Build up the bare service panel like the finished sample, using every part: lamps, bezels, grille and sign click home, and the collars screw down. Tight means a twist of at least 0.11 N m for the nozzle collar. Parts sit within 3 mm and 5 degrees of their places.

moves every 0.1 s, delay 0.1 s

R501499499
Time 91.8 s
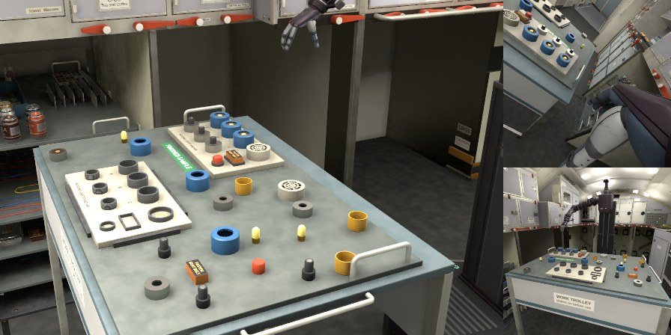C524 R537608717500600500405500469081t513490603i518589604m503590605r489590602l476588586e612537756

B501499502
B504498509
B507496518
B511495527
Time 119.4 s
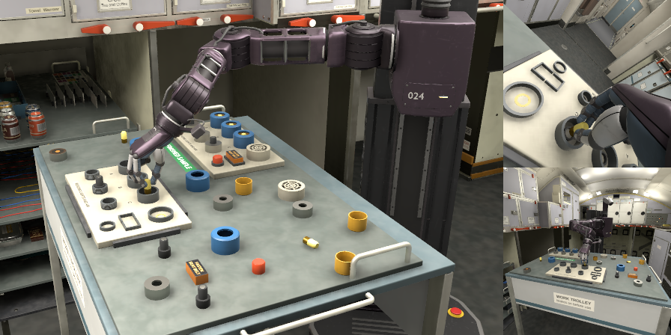C524 R445641548495600505408497461007t513529604i520548605m506550605r491536547l482535543e488587620

R501505500
R501504500
R501504500
hold
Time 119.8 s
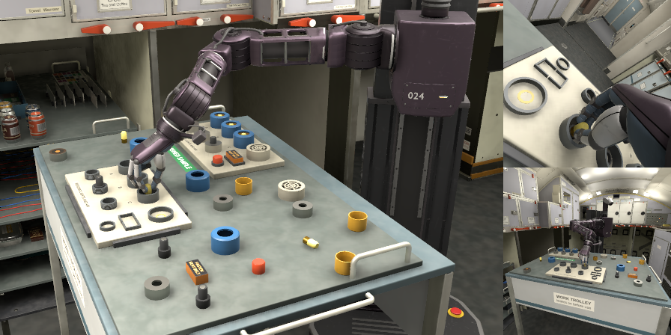C524 R445644548494600505408497462007t513529604i520548605m506550605r491536547l482535543e488587619

hold
Rt500509497i499496499m499495498
R501500500t500503499i500499499m500498499
Rt500499500i500501500m500501500
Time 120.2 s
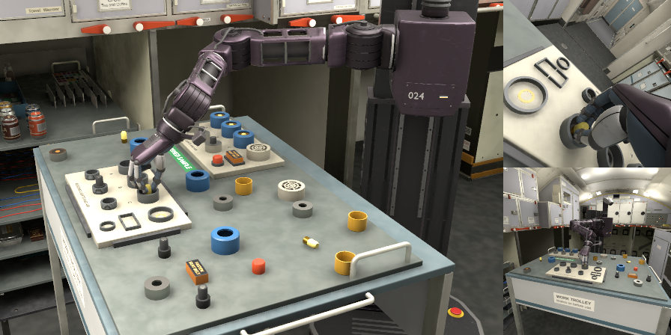C524 R445644548494600505408497462008t513529604i520548605m506550605r491536547l482535543e488587619

R501499500t500497500i500503500m501503500
R501493500t500495500i500505500m500505500
R500486500499500500500t500492500i500510500m500509500r500500503l501498502
R492487498497500497500t500494500i500508500m500506500r500499503l500499502
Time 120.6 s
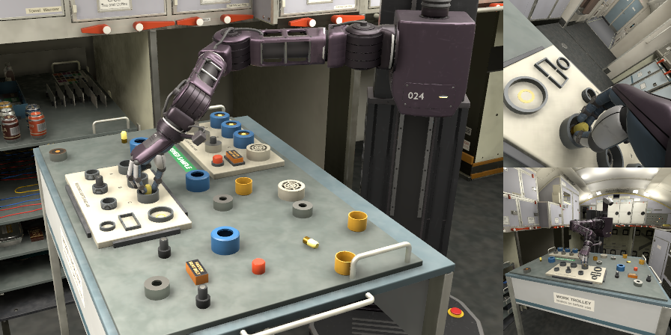C524 R445643548494600505408497461014t513526605i520551605m506553605r491536547l482535543e488587620

R484494496495500494500t500497500m500503500r500498506l500499505
R486504496r500500503l500499504
R493511497r500500503l500500502
R499514499l501500501
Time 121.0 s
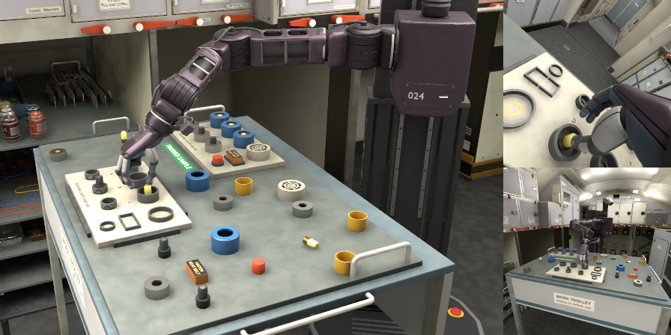C524 R440641547500600501408500462027t512519605i520559605m506559605r491534552l482533548e488587618

R499518500500500500500r500500502l501500501
R498519499t502503500l501499502
Rt503504500l500500501
R498509500r500499501l500500501
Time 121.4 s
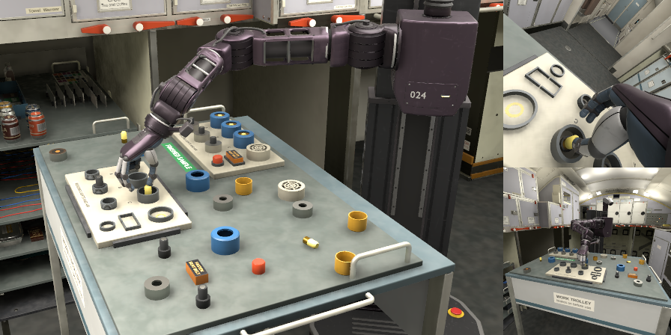C524 R440642547501600499408501461028t510518604i520559605m506559605r491534554l482533549e488587617

R499499502t505504501
R497491505
R497486510t504504500
R499488508t502505500
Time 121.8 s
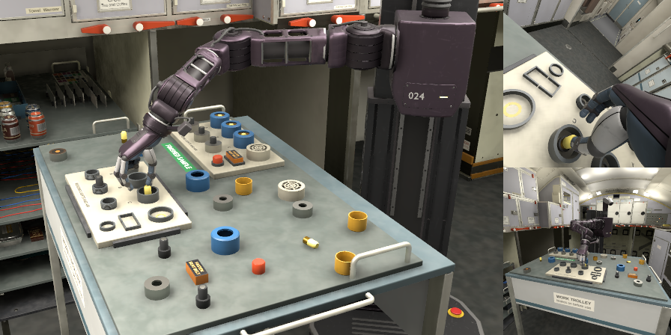C524 R439641547501600500408502461028t514518605i520559605m506559605r491534555l482533550e488587618

R501493504t499500500
Rt498498500
hold
hold
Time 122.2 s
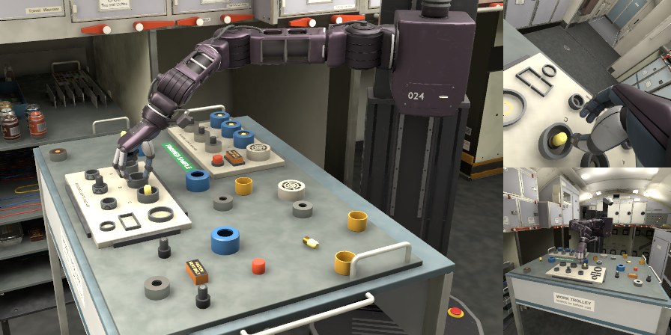C524 R439638550500600500408500461025t514521605i520559605m506559605r491534555l482533550e488586621

Rt499499500i500502501m499499500
Rt499493501i499509502m499493497
Rt499482501i496520501m499480481
Rt500474500i495525499m500480468
Rt500477498i495520497m502488467
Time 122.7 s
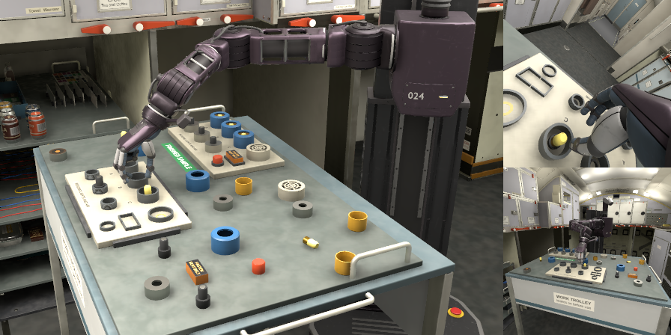C524 R439638550500600500408500461034t512513606i519569607m503549599r491534555l482533550e488586621

Ri496511497m501498479
Rt500494498m500499491
Ri499502499m500499495
hold
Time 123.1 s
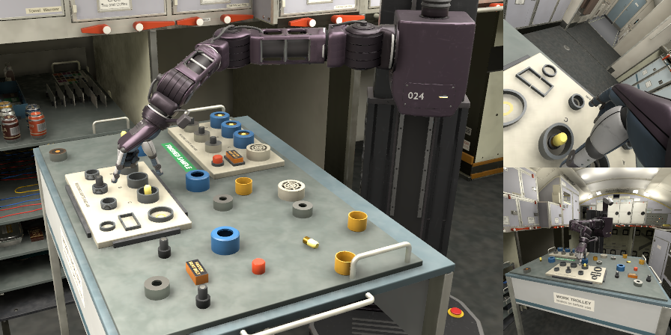C524 R439638550500600500408500461060t512491604i513588604m505537566r491534555l482533550e488586621

R503497505503498501500t500515501i500489501
R507494513507496503500t500517501i500483501
R511493523511493505500t500515501i500485501
R514496532513492507500t500513500i500487500
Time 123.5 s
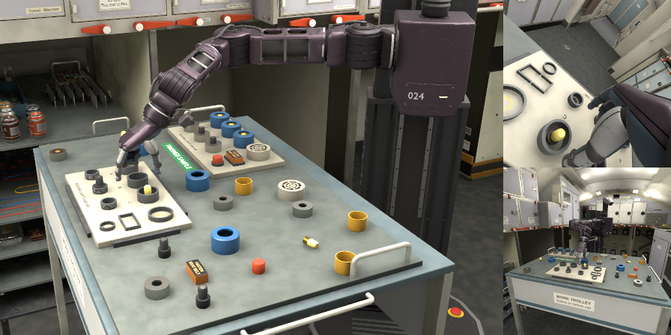C524 R440637552499600504409500459043t513501604i513578605m505536563r491534555l482533550e488586622

R516499537514491507500t500513500i500487500
R517501539514491508500t501514499i501487499m500500499r500500499l500500499
R517503539514491508500t500502500i500497500m500501500r501500500l501500500e505498532
R517504539513492508500t500499500i500499500m499500500e507499532
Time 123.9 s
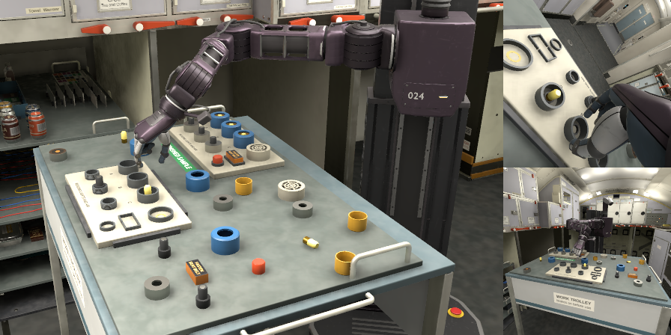C524 R445636566487597521414500449019t513517604i513561605m505536562r491534555l482533550e489585634

R516506538513492508500t501516496i502482495m500500499r500500499l500500499e509497531
R516507537513492509500t500501500i499500500m500499500r499500500l500500501e509496528
R515509533512492509500t501513497i501489497m500500499r500500499l500500499
R513510526510493508500t499492501i498510502m500500501r500500501l500500501
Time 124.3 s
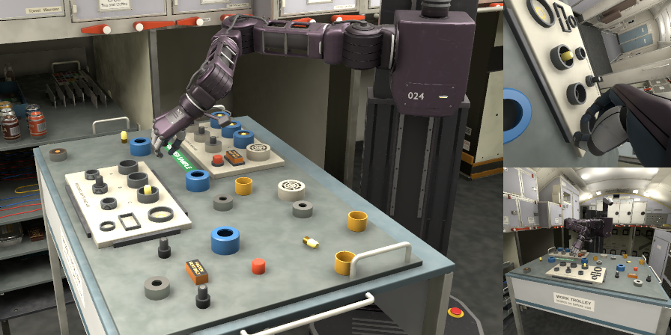C524 R451638582472589535421500439005t513526603i514551603m505536562r492534555l482533549e493583646

R509510516507495505500t499493501
R504506507504497502500
hold
hold
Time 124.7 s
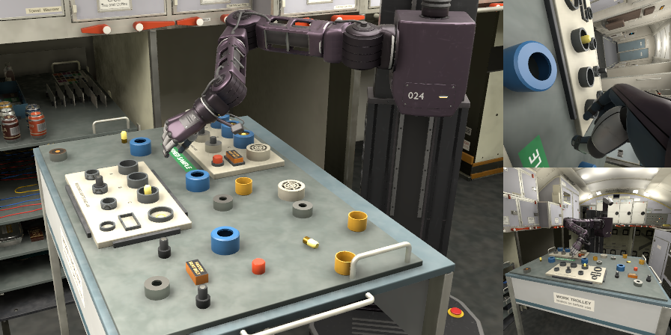C524 R454642590462583542426500433017t512519604i513560605m505536562r492534555l482533550e495582651

R501499499
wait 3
R500499499
hold
R500500499500500501500
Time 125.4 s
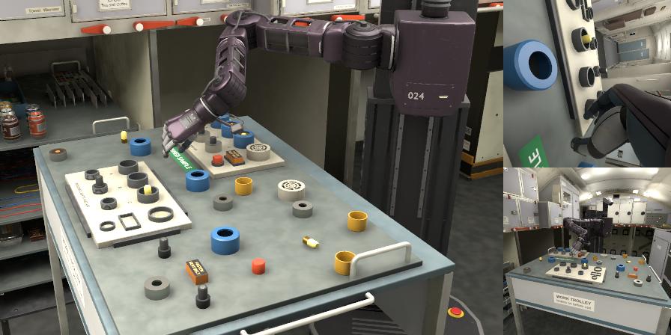C524 R454642589463583542426500433018t512518604i512561605m505536563r492534556l482533550e495582651

R501500500
hold
hold
B503504500
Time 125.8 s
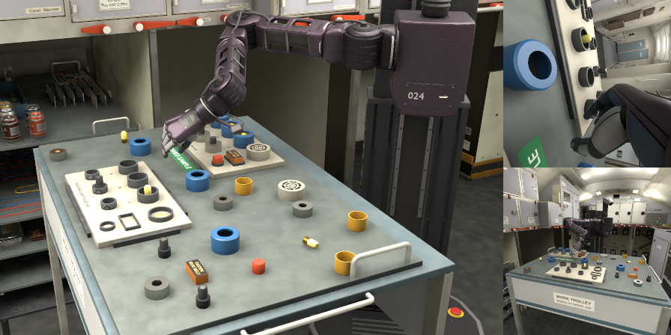C524 R453642590462582542426500433018t512518604i512561605m505536563r492534556l482533550e495582651

B508510500
B514517500
B520524500
B525531500
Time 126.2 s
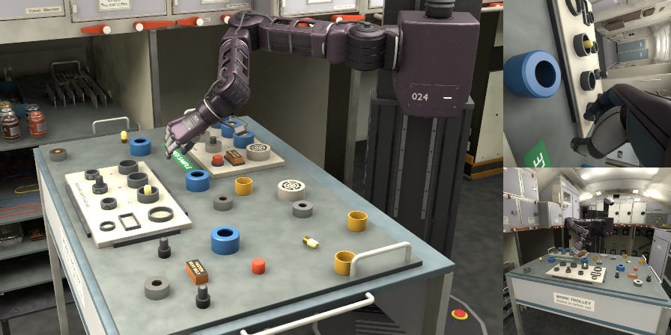C524 R457642586462583542426500433018t512518604i512561605m505536563r492534556l482533550e498582647

B529537499
B534543499
B537546500
B539549500
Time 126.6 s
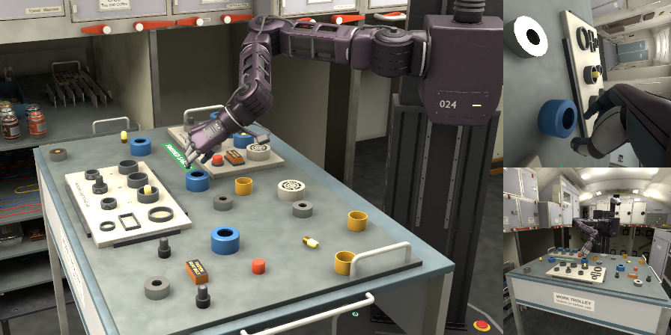C524 R470642572462583542426500433018t512518604i512561605m505536563r492534556l482533550e512582633

B541551500
B543553500
B544554500
B544554499
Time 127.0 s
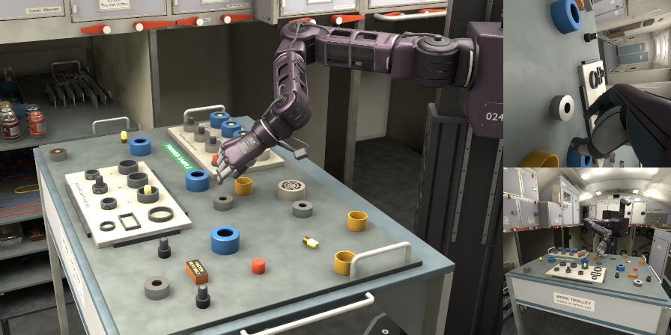C524 R490642551462583542426500433018t512518604i512561605m505536563r492534556l482533550e531582612

B542552499
B540550500
B537547500
B534542500
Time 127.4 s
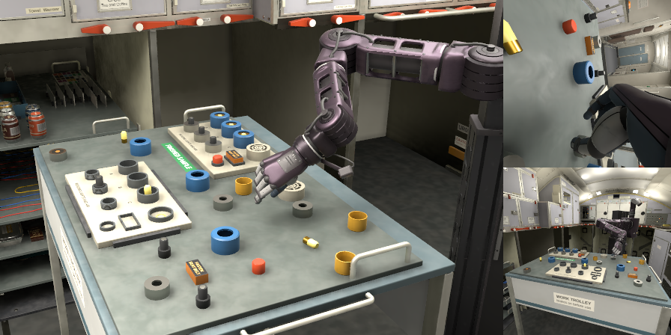C524 R509642529462582542426500433018t512518604i512561605m505536563r492534556l482533550e551582590

B530538500
B525532500
B521526500
B515518500
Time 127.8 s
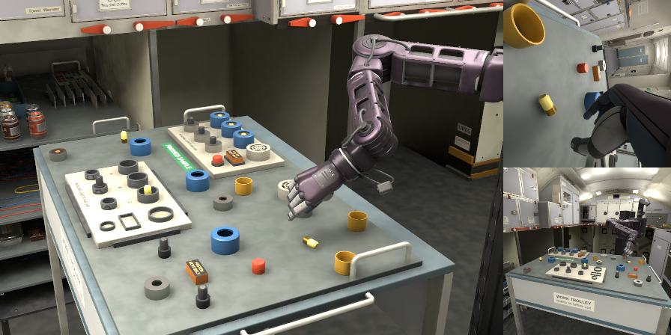C524 R524642513462582542426500433018t512518604i512561605m505536563r492534556l482533550e565582574

B509511500
B504505499
hold
hold
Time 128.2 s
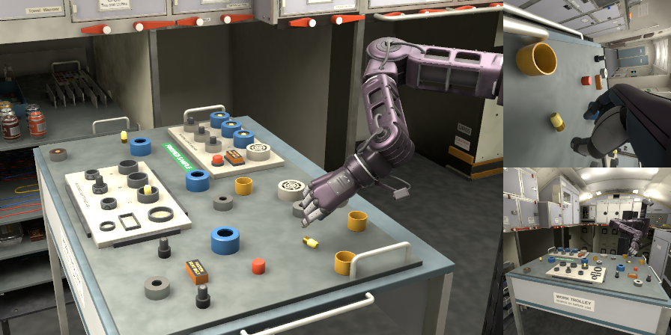C524 R529642508462582542425500433018t512518604i512561605m505536563r492534556l482533550e570582569

hold
hold
R502513496
R501526494
